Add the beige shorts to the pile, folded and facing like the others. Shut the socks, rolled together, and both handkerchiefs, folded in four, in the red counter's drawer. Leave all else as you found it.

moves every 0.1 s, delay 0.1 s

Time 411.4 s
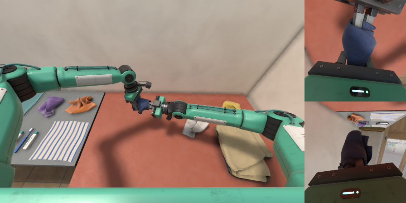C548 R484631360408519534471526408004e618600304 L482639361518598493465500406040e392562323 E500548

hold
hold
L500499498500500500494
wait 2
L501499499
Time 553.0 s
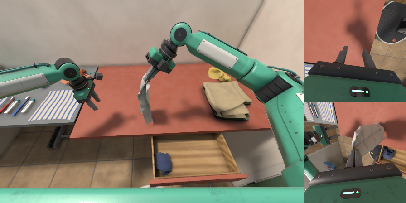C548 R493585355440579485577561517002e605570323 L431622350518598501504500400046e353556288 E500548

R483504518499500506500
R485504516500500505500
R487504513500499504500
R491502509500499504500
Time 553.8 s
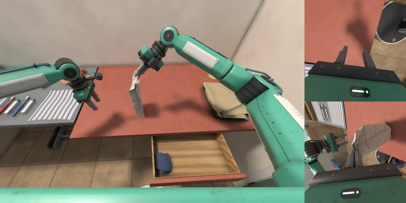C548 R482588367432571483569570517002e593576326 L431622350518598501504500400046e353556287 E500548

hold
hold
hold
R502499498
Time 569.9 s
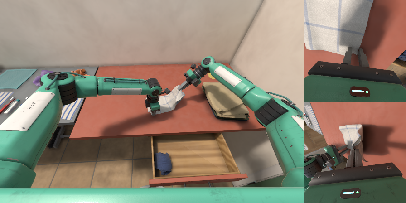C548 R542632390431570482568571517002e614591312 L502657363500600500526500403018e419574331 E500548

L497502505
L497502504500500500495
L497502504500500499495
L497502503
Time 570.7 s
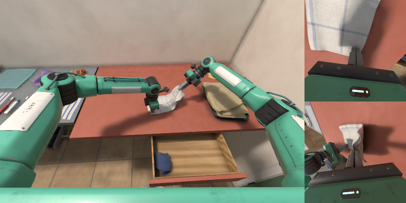C548 R542632390431570482568571517002e613591312 L501657366500600501526500403000e419575331 E500548

L498491499500500501522
L500491497503500501500
L502495493506500502525e501492501
L502497490505500501500e501494501
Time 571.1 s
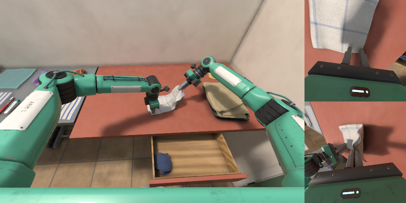C548 R542632389431570482568571517002e614591311 L501655365499600503526503404032e418573331 E500548

L503498490e500498500
L501502493
L500505497
L499507499
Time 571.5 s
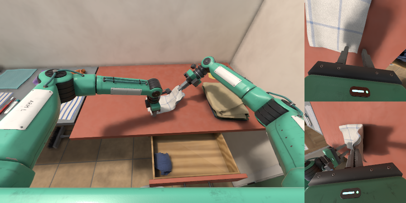C548 R542632390431570482568571517002e614591311 L502655362498600506526507404039e418572331 E500548

L499506499
L499503499
L499502499500500500490
L498502501
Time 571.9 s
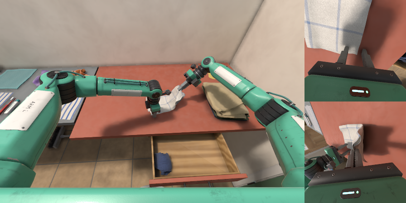C548 R542632390431570482568571517002e614591311 L502657362498600506526506404039e419573331 E500548

L497501505501500500485
L497501507
L497501507501500500490
L497501507
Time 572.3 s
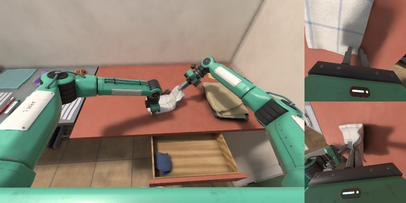C548 R542632390431570482568571517002e613591312 L501657364498600506526506404012e419573331 E500548

L497501506501500500494
L497501505501500500494
L498501503
L498501502500500500495
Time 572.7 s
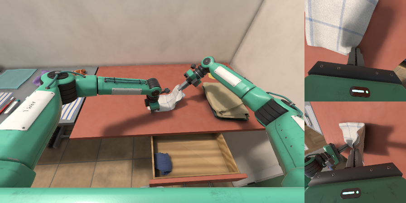C548 R542632390431570482568571517002e613591312 L501657367498600506526507404002e419574331 E500548

hold
L499501499
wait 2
L499495498
L500489499500500500514
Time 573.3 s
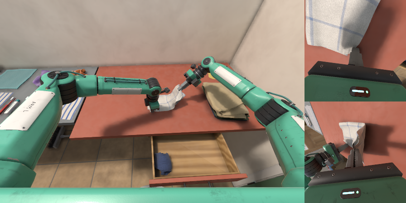C548 R542632390431570482568571517002e613591311 L501657367498600506526507404000e419574331 E500548

L502487501497502499500
L504489502494503498514
L504493503495502498500
L502498502
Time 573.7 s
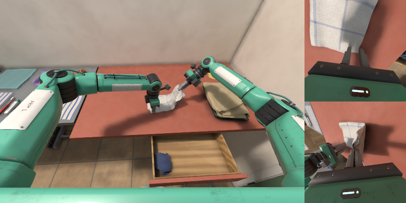C548 R542632390431570482568571517002e614591311 L502653368500600501523501403023e420572331 E500548

L501499500
hold
hold
hold
L496505501
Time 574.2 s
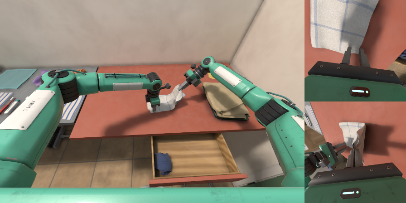C548 R542632389431570482568571517002e614591311 L503653368500600500523500403023e421573332 E500548

L494511502
L495513500e503506500
L497510499
L499505499
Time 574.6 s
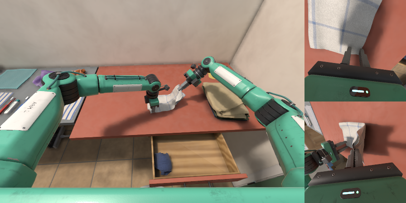C548 R542632389431570482568571517002e614591311 L501657369500600500523500403023e420574331 E500548

L499503499500501500494
hold
L499503499500500500494
hold
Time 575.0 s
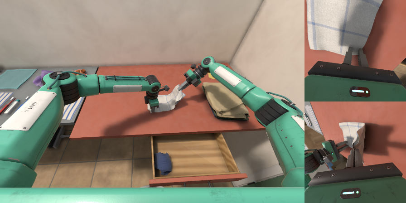C548 R542632390431570483568571517002e614591312 L501657370500600501522501403017e421574332 E500548

L499503497499500500493
hold
L499503498499500500497
hold
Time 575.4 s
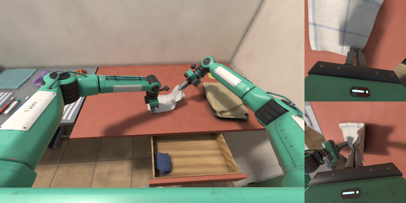C548 R542632390431570482568571517002e613591311 L501657370500600501522501403010e421574331 E500548

L499503497500500500495
hold
hold
hold
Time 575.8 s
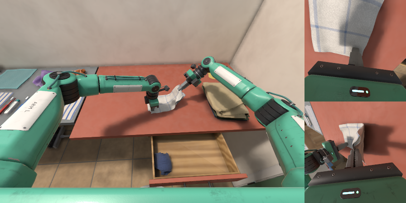C548 R542632390431570482568571517002e614591311 L501657370500600501522501403000e421574331 E500548

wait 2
L499497498
L499491497499500500524
L499487494502502500500
L499488490504503501540
L499492490503502501527
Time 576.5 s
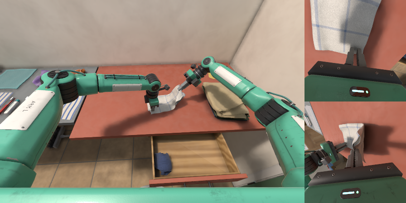C548 R542632389431570482568571517002e614591311 L501654368499600502521502402020e419572331 E500548

L500496492502501500500
L499499495
L499500497
hold
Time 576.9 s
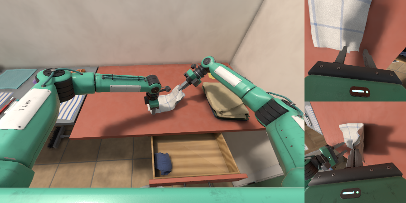C548 R542632390431570482568571517002e614591311 L501653365499600505519505402047e418571331 E500548

hold
L501505496
L503510494
L502512496
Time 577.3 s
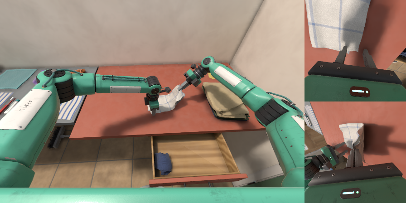C548 R542632390431570482568571517002e614591311 L501654364499600505519505402047e418572331 E500548

L500509499
L499505499
L499502499500500500488
L498502501
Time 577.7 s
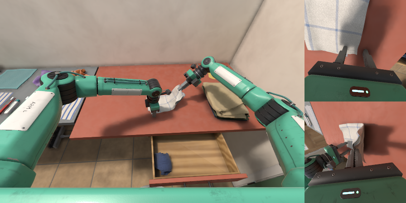C548 R542632390431570482568571517002e614591311 L502657364499600505519505402047e419574331 E500548

L498502504500500500477
L497502508e504500501
L497501507501500500490e503499501
L497501506e501500500
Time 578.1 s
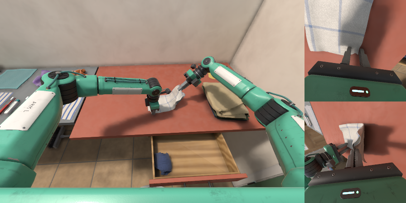C548 R542632390431570482568571517002e613591312 L501657366499600504519505402015e420574331 E500548

L497501505500500500493
L497501505500500500493
L498502504500500500495
L498502503
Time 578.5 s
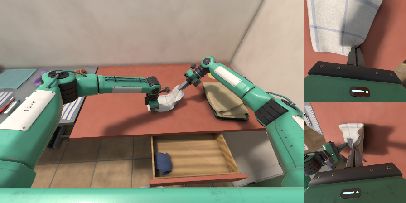C548 R542632390431570482568571517002e614591312 L501657369499600505519505402004e420573332 E500548

hold
hold
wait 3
L499498500501500500500
L498495500502500500500
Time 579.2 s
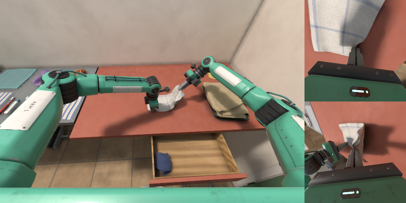C548 R542632390431570482568571517002e614591312 L501657369499600505519505402002e420573332 E500548

L498489502503500500500
L498484503504501501500
L498480505505501501500
L498479507506501501500
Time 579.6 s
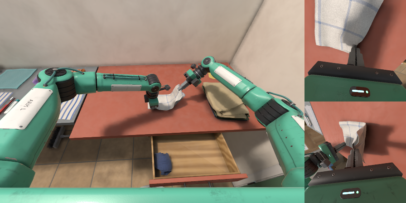C548 R542632389431570482568571517002e614591311 L500652371498599510518510402002e419571331 E500548

L498479509506501501500
L498480510505501501500
L497481510e501487501
L497482511502501500500
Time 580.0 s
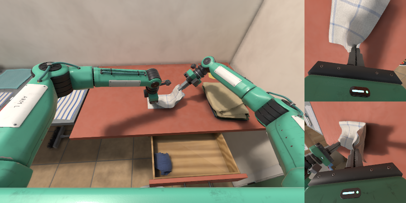C548 R542632389431570482568571517002e614591311 L500644375497598517517518403002e418566332 E500548

L497484513
L496485515501501500500
L496485517501501500500
L496486517502501500500
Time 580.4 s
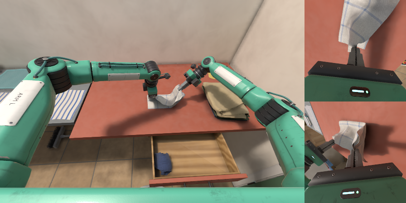C548 R542632389431570482568571517002e614591311 L499637381497598519515519403002e418561332 E500548

L496488516
L496490514501501501500
L497493510
L497495507501500500500
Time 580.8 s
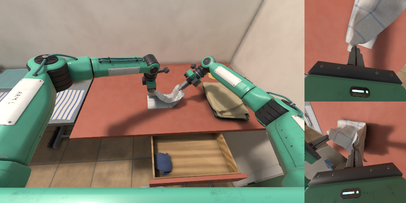C548 R542632389431570482568571517002e614591311 L497633388497598520514520403002e420560332 E500548

L498497504
hold
hold
hold
R501500499 L499501498501501500500
